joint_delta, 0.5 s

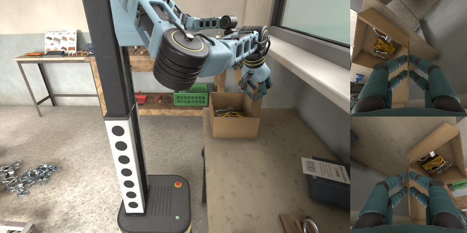R joints 34 58 -51 120 59 -68 -85, 451 -165 1032, 29 30 -91, -73 68 -1, 0, tips 18 -7 131, 19 7 131, -19 8 130, -19 -6 130. L joints 31 56 -44 114 65 -70 -102, 472 190 1033, 25 -33 -91, 81 58 1, 0, tips 19 6 131, 19 -8 131, -19 -8 131, -19 6 130. Torso joints 868. Base. Camera 186 -855 1327, -4 87 -49, 100 3 -4

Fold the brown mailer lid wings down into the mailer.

R473423480568300380855500t500509496i500488494m500489495r500511494 L461465485602304441871500t500490495i500512494m500514493r500490495 B500500500
